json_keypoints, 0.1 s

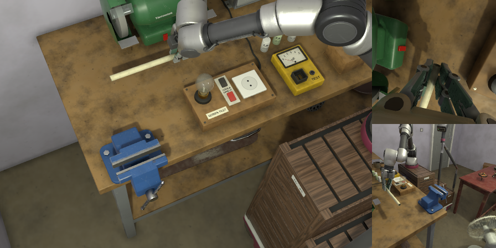R 763 410 101, 25 1 -97, -97 1 -25, 17. Camera -33 811 1294, 41 -23 -88, -43 -90 4
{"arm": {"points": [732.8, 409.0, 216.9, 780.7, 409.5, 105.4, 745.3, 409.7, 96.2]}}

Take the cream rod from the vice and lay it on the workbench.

{"arm": {"points": [760.5, 392.4, 183.6, 783.5, 393.1, 65.4, 763.7, 393.2, 63.2]}}
